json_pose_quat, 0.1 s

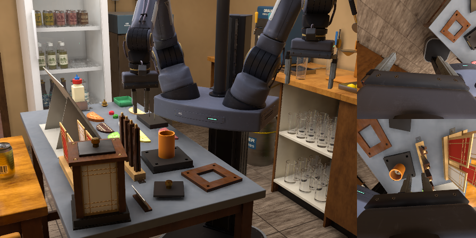R 457 -74 218, 0 -1 -100, 70 -72 0, 26. L 321 422 338, 0 0 -100, 0 -100 0, 110. Base. Camera 1488 630 584, -84 -46 -31, -48 88 1
{"right": {"position": [0.457, -0.074, 0.218], "rotation": [0.002, 0.927, 0.376, -0.002], "gripper": 0.026}, "left": {"position": [0.321, 0.422, 0.338], "rotation": [0.000, 1.000, 0.000, -0.001], "gripper": 0.110}, "base": [0.000, 0.000, 0.000]}

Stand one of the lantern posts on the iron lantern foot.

{"right": {"position": [0.480, -0.084, 0.215], "rotation": [0.003, 0.899, 0.438, -0.002]}, "left": {"rotation": [0.000, 1.000, 0.000, 0.000]}}
